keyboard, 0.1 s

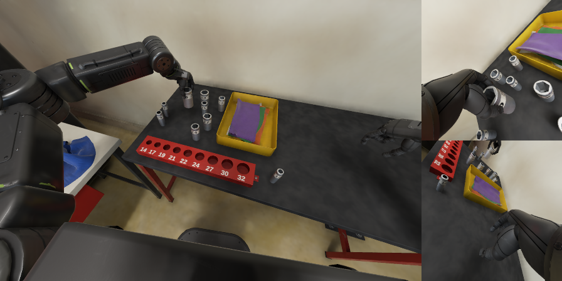R 466 326 228, 11 99 8, -61 0 79, 25, tips 12 13 105, 13 66 105, 5 37 62, -8 34 56, -18 33 50. L -98 338 512, -1 100 0, -40 0 -92, 33, tips 13 -17 105, 20 -62 105, 5 -63 106, -8 -36 47, -18 -35 43. Base. Head 8 52. Camera 503, 0 79 61, 100 0 0

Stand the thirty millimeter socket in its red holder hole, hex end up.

R> x1 L> d7 s11 e1 x15
